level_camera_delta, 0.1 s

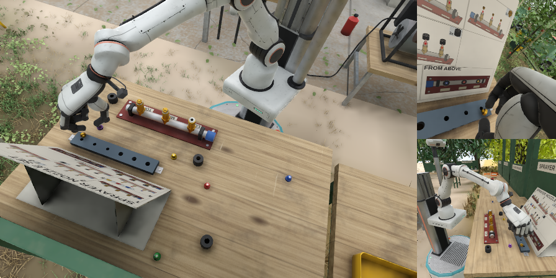R -327 691 480, 0 100 0, -90 0 -44, 10, tips 24 44 155, 26 89 157, 8 62 104, -14 57 92, -30 55 84. Camera 767, 8 83 55, 100 -9 0

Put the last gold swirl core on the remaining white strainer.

R470511503500502500502t500499499i500501500m500500501r500500501l500500501
